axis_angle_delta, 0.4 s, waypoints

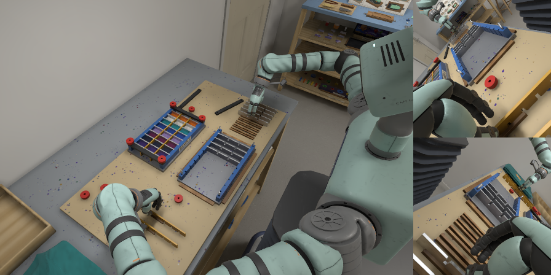R 439 -284 66, 0 1 -100, -1 100 1, 11, tips 12 27 105, 20 51 105, 5 51 105. L 501 288 57, 0 0 -100, 0 100 0, 11, tips 12 -27 105, 20 -51 105, 6 -51 105. Base. Camera 196 530 784, 34 -59 -73, -84 -54 5

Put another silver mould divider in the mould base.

right position: 0.0 -1.0 -0.8; rotation: -1.00 0.08 -0.03 0.7; gripper: 1.0; thumb: 0.0 0.0 0.0; index: 0.0 0.0 0.0; middle: 0.0 0.0 0.0
left position: 0.0 0.0 0.0; gripper: 1.1; thumb: 0.0 0.0 0.0; index: 0.0 0.0 0.0; middle: 0.0 0.0 0.0
base: 0.0 0.0 0.0
